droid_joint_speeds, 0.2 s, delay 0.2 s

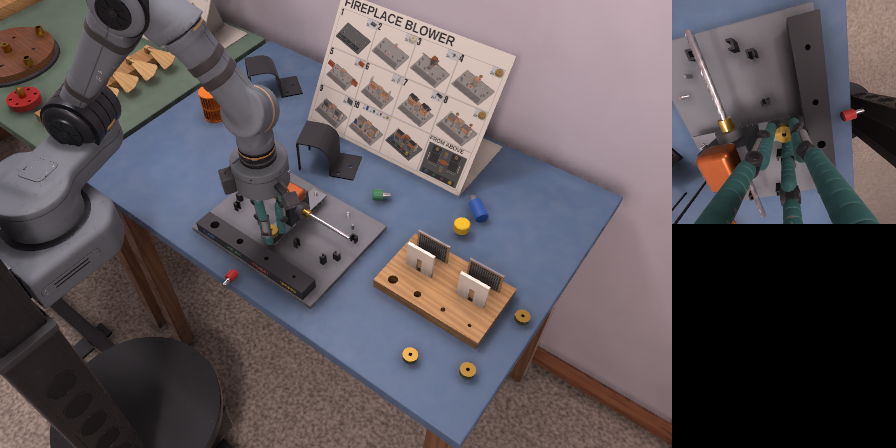R joints -16 81 28 119 -9 38 164, 345 -247 44, 0 1 -100, -86 -50 0, 25. Torso joints 684. Base. Camera -144 -841 940, 49 43 -76, 62 -78 -3

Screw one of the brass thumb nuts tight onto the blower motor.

[0.00, 0.00, 0.00, 0.01, 0.00, -0.01, -0.03, 0.69, 0.000, 0.000, 0.000, 0.00]
